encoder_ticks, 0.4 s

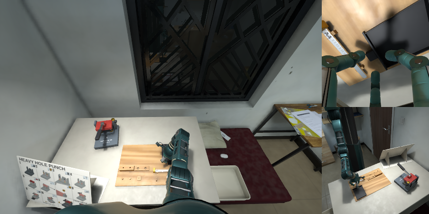R joints -22 27 53 30 -108 49, 422 194 64, 0 0 -100, 91 -42 0, 44, tips 0 -30 152, 26 15 152, -26 15 153. Torso joints 825. Base. Head 34 46. Camera 97 45 922, 58 39 -71, 56 -83 0
1798,2357,2655,2384,817,2604,44,0,-30,152,26,15,152,-26,15,153,825,0,0,2048,2437,2566

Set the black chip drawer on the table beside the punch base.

1799,2415,2454,2370,945,2538,44,0,-30,152,27,16,152,-26,15,153,825,0,0,2048,2436,2566
